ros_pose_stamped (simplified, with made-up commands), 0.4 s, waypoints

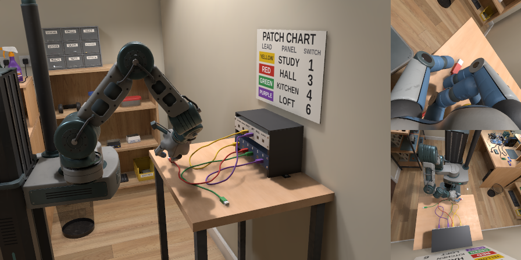R 360 80 895, -18 74 -64, 97 24 0, 16, tips 0 -18 158, -15 0 129, 0 18 158, 23 0 97. Base. Camera 233 -1149 1372, 18 94 -30, 98 -20 -4
pose: {position: {x: 0.3597, y: 0.0799, z: 0.8950}, orientation: {x: -0.557, y: -0.714, z: -0.262, w: 0.333}}
gripper: {position: 0.0164}
thumb: {thumb_x: 0.0000, thumb_y: -0.0177, thumb_z: 0.1575}
index: {index_x: -0.0149, index_y: 0.0000, index_z: 0.1294}
middle: {middle_x: 0.0000, middle_y: 0.0177, middle_z: 0.1576}
ring: {ring_x: 0.0227, ring_y: 0.0000, ring_z: 0.0967}
base: {forward: 0.0000, left: 0.0000, turn_left: 0.000}

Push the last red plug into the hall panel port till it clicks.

pose: {position: {x: 0.3746, y: 0.0904, z: 0.8691}, orientation: {x: -0.550, y: -0.721, z: -0.263, w: 0.330}}
gripper: {position: 0.0165}
thumb: {thumb_x: 0.0000, thumb_y: -0.0173, thumb_z: 0.1574}
index: {index_x: -0.0178, index_y: 0.0000, index_z: 0.1268}
middle: {middle_x: 0.0000, middle_y: 0.0178, middle_z: 0.1576}
ring: {ring_x: 0.0235, ring_y: 0.0000, ring_z: 0.0983}
